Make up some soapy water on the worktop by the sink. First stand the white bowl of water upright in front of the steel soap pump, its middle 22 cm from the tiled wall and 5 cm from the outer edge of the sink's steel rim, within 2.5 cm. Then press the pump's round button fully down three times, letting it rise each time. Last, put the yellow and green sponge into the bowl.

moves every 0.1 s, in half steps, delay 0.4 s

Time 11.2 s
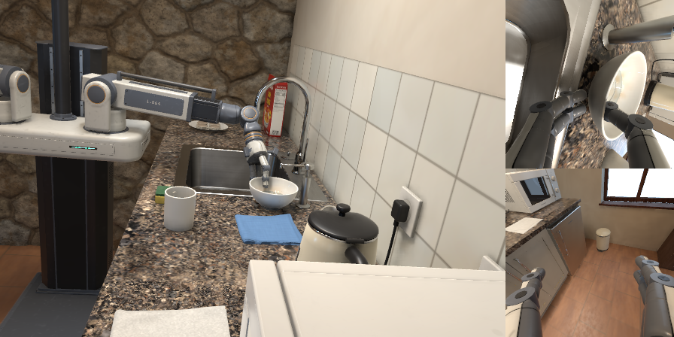C518 R309584447543549424412503452126t500425646i512574647m488574647e287556517 L522619562527574438529432432015t500517645i512485646m488485646e480571601

hold
L497490503
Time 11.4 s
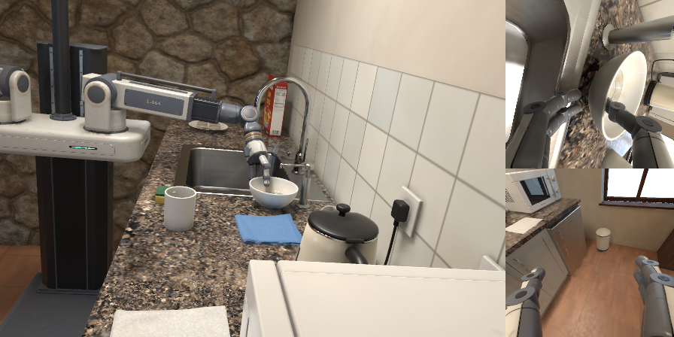C518 R309584447543549424412503452126t500425646i512574647m488574647e287556517 L522619562527574438529432432031t500526645i512478647m488478647e480571601

L497478506
L495464512
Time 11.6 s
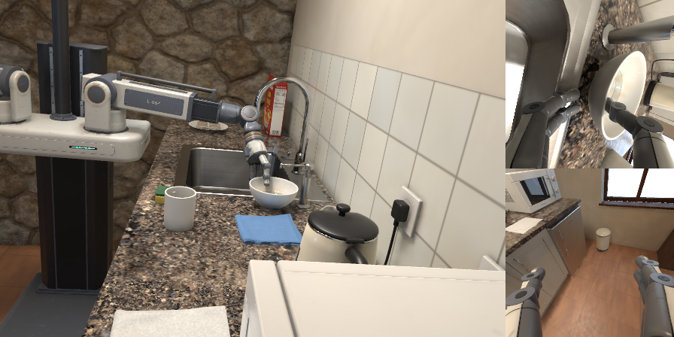C518 R309584447543549424412503452126t500425646i512574647m488574647e287556517 L522619562527574438529432432030t500525645i512478647m488477647e480571601

L492452514501500499500
L491442516507500490500
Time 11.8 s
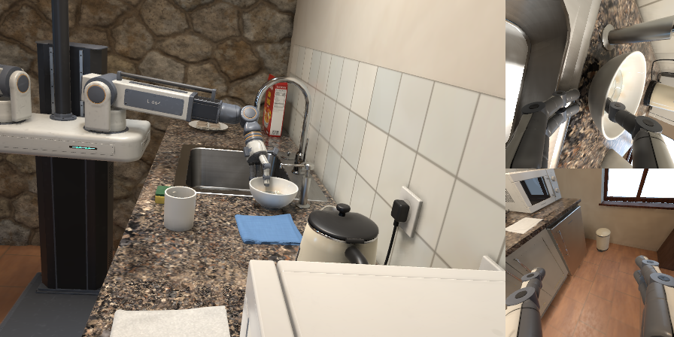C518 R309584447543549424412503452126t500425646i512574647m488574647e287556517 L522619562527574438529432432030t500524645i512478647m488477647e480571601

L493436513513500483500
L507428501520500475500
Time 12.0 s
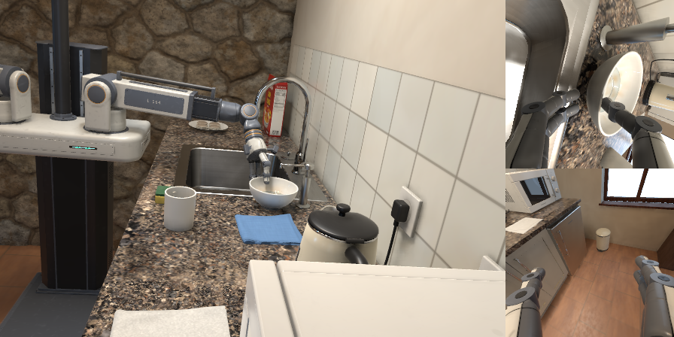C518 R309584447543549424412503452126t500425646i512574647m488574647e287556517 L521615563527574438529432432030t500524645i512478647m488477647e480568602

L525424488523502472500
L543432474527502473500
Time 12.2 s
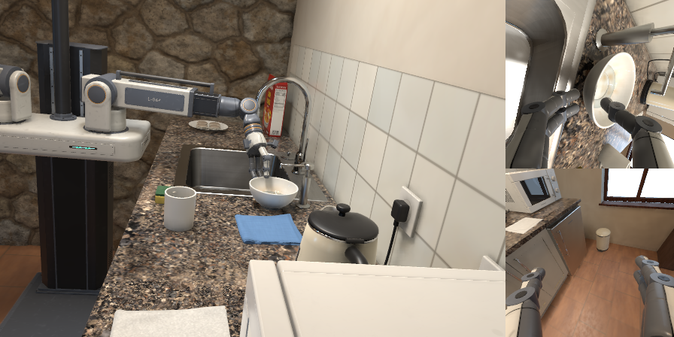C518 R309584447543549424412503452126t500425646i512574647m488574647e287556517 L521610565529574439527433431030t500524645i512478647m488477647e478564603

L557442462529502475500
L563446455532502478500
